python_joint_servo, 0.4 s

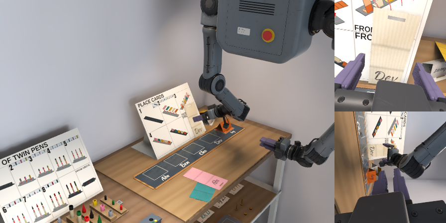R joints 17 24 -105 57 25 54 -71, 175 23 155, 1 100 0, -21 0 98, 16. L joints -7 -1 -12 59 80 -29 40, 257 439 125, 0 86 -51, 100 -3 -5, 94. Torso joints 786. Base. Camera -1274 -601 1004, 70 58 -42, 65 -76 1
right.servo_j([0.289, 0.411, -1.834, 0.996, 0.435, 0.951, -1.239])
right.gripper.move(0.016)
left.servo_j([-0.117, -0.013, -0.205, 1.031, 1.396, -0.504, 0.703])
left.gripper.move(0.094)
torso.move(0.786)
base.move(0.000, 0.000, 0.000)

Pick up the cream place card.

left.servo_j([-0.094, -0.013, -0.114, 0.956, 1.305, -0.443, 0.759])
